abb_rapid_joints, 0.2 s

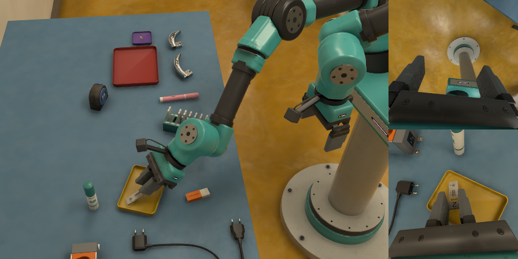R joints -22 77 62 -98 28 -82, 895 128 52, 76 3 -65, 4 -100 -1, 20. L joints -11 16 115 -24 56 25, 516 268 269, 0 0 -100, 0 -100 0, 94. Camera 1028 817 1030, -24 -63 -74, -94 35 1
T_ROB_R: MoveAbsJ [-21.6,77.4,61.7,-98.4,27.6,-81.7], vmax, fine, tool0;
T_ROB_R: g_MoveTo 20.0;
T_ROB_L: MoveAbsJ [-10.9,15.6,114.6,-23.9,56.1,25.5], vmax, fine, tool0;
T_ROB_L: g_MoveTo 94.0;

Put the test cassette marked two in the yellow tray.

T_ROB_R: MoveAbsJ [-22.6,78.8,59.5,-85.2,28.3,-92.7], vmax, fine, tool0;
T_ROB_R: g_MoveTo 16.5;
